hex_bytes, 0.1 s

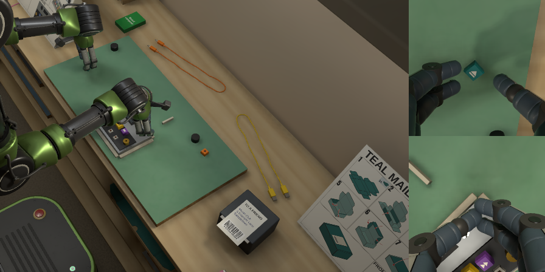R -47 1143 857, 19 98 1, -5 2 -100, 0, tips 0 -4 145, 12 6 146, -12 6 146. L -265 1160 1127, 0 100 0, -51 0 86, 33, tips 0 26 146, 12 -24 147, -12 -24 147. Base. Camera 1215, 8 80 59, 99 -10 0

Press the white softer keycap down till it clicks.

81F807809800800800FFC800800800800800800800800800800800800800800800BC2800800800800800800800800800800800800
